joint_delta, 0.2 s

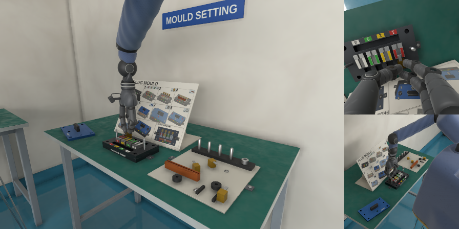R joints 94 27 -109 112 -70 -3 84, 655 -44 852, -1 5 -100, 0 100 5, 0, tips 0 -9 176, 15 12 179, -15 4 175. Torso joints 712. Base. Camera 378 -854 1136, 51 82 -26, 85 -53 -1

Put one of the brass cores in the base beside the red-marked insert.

R495499498497503495497500t500510495i500488495m500498499 B500500500
